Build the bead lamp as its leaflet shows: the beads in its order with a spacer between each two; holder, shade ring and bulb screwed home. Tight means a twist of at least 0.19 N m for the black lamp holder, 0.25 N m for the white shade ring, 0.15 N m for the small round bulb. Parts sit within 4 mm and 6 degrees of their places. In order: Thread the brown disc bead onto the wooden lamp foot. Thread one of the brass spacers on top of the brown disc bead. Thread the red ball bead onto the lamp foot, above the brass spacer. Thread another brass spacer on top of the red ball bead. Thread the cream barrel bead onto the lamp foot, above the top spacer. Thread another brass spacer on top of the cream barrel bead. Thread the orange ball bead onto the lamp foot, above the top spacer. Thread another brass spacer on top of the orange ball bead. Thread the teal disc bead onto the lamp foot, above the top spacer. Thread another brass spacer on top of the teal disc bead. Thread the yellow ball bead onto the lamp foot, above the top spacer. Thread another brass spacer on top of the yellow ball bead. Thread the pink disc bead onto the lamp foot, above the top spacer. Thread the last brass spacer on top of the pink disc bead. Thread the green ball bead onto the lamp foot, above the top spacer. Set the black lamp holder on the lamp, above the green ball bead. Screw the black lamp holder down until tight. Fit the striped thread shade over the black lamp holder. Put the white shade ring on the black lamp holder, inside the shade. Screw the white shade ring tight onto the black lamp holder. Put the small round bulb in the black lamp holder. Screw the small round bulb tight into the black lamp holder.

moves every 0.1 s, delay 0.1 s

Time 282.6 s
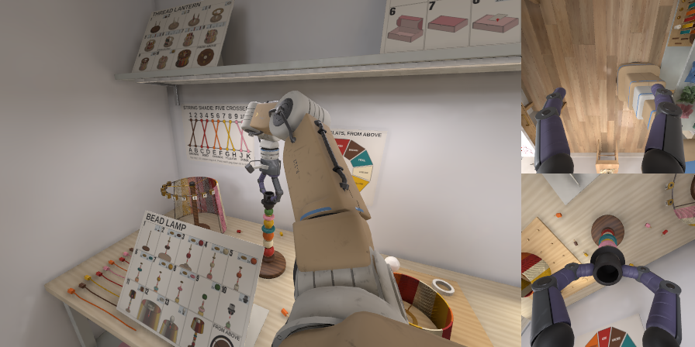C519 R507577409500600501450500586032t500475630i500523630e520507352 L372573178500600500536500593126t500575646i500426647e420503150 E431519

R500498498500504500500
hold
hold
Rt500510495i500483493
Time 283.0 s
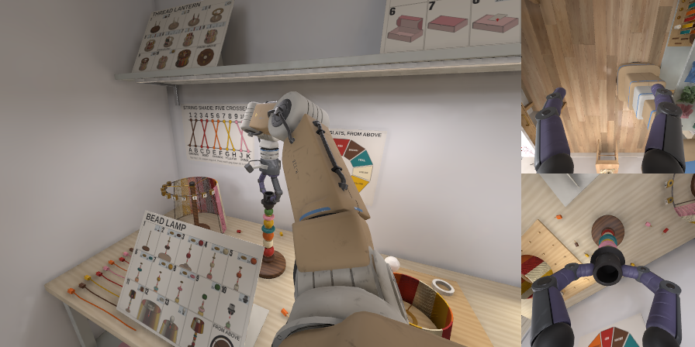C519 R507577409500600500452500588032t500475630i500523630e520508352 L372573178500600500536500593126t500575646i500426647e419503150 E431519

Rt500502502i500490501
Rt500475512i500521515
Rt500445508i500558510
Rt500432495i500573497
Rt500449486i500553488
